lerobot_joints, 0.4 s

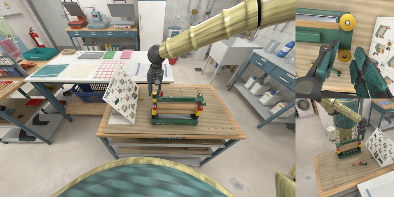R joints 133 15 53 111 -55 -58 75, 622 58 249, 1 0 -100, 5 100 0, 34. Torso joints 665. Base. Camera 131 13 686, 69 12 -71, 17 -98 0
{"j1.pos": 132.7, "j2.pos": 15.4, "j3.pos": 52.7, "j4.pos": 111.5, "j5.pos": -54.8, "j6.pos": -58.4, "j7.pos": 74.9, "grip.pos": 30, "t1.pos": 665.2, "forward.pos": 0.0, "left.pos": 0.0, "turn_left.pos": 0.0}

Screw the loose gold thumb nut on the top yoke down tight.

{"j1.pos": 125.9, "j2.pos": 19.7, "j3.pos": 60.8, "j4.pos": 111.5, "j5.pos": -62.1, "j6.pos": -65.6, "j7.pos": 28.5, "grip.pos": 30, "t1.pos": 664.7, "forward.pos": 0.0, "left.pos": 0.0, "turn_left.pos": 0.0}
